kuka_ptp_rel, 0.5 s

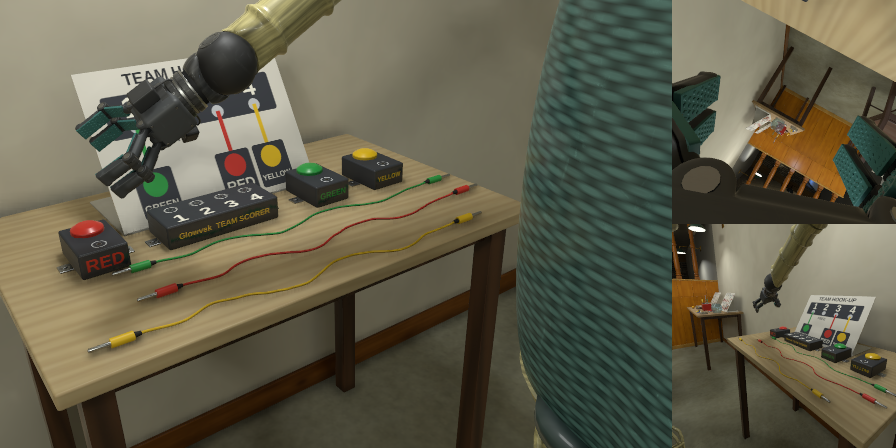R joints 116 2 58 101 28 9 74, 679 385 205, 25 81 -53, -96 12 -27, 112. Torso joints 589. Camera -206 616 513, 73 -53 -43, -60 -80 -1

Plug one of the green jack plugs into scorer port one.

PTP_REL {A1 0.55, A2 0.29, A3 -4.68, A4 -2.32, A5 -1.94, A6 -9.56, A7 9.74}
SET_torso({t1 -1.2})
